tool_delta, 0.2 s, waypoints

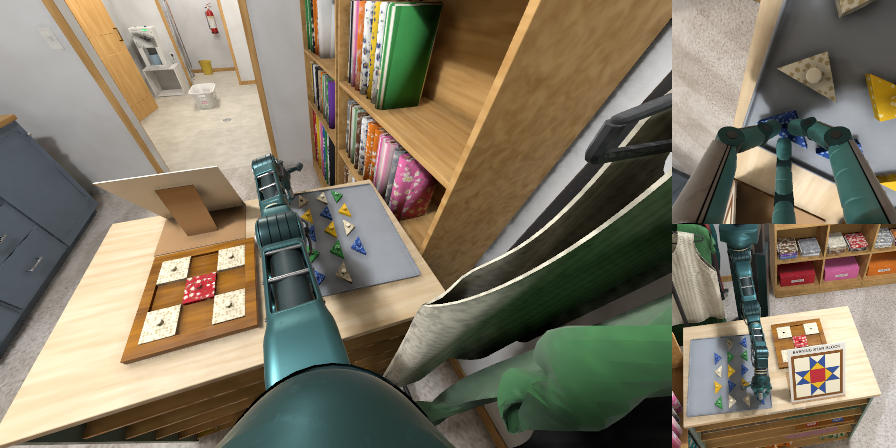R -201 549 655, -2 98 21, 10 21 -97, 12, tips 0 -13 153, 12 7 152, -13 8 152. Base. Camera 1421, 0 72 69, 100 0 0

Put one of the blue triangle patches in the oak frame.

R499500489500500500488t500507496i491495494m512493495 B500500500
